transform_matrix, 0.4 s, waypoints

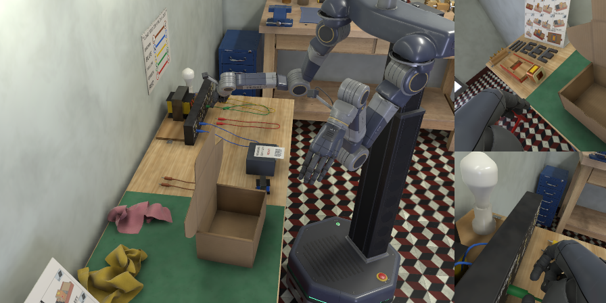R 447 -587 49, 36 -22 -91, -53 -85 0, 10, tips 17 30 106, 18 65 108, 7 44 70, -10 40 62, -21 40 56. L 448 302 305, 13 -17 -98, -78 -63 0, 96, tips 15 12 123, 21 -106 124, 4 -106 125, -13 -107 122, -28 -104 102. Base. Camera 1038 1193 1089, -29 -77 -57, -93 36 -1
right matrix: 0.769 -0.527 0.360 0.447 -0.478 -0.850 -0.222 -0.587 0.423 -0.002 -0.906 0.049; gripper: 0.010; thumb: 0.017 0.030 0.106; index: 0.018 0.065 0.108; middle: 0.007 0.044 0.070; ring: -0.010 0.040 0.062; little: -0.021 0.040 0.056
left matrix: 0.615 -0.778 0.133 0.448 -0.759 -0.629 -0.170 0.302 0.216 0.003 -0.976 0.305; gripper: 0.096; thumb: 0.015 0.012 0.123; index: 0.021 -0.106 0.124; middle: 0.004 -0.106 0.125; ring: -0.013 -0.107 0.122; little: -0.028 -0.104 0.102
base: 0.000 0.000 0.000

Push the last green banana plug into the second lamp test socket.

right matrix: 0.870 -0.283 0.404 0.400 -0.259 -0.959 -0.116 -0.588 0.420 -0.004 -0.907 0.051; gripper: 0.009; index: 0.017 0.064 0.108; middle: 0.006 0.043 0.075; ring: -0.010 0.040 0.064; little: -0.021 0.040 0.058
left matrix: 0.614 -0.778 0.134 0.448 -0.759 -0.629 -0.170 0.302 0.216 0.002 -0.976 0.306
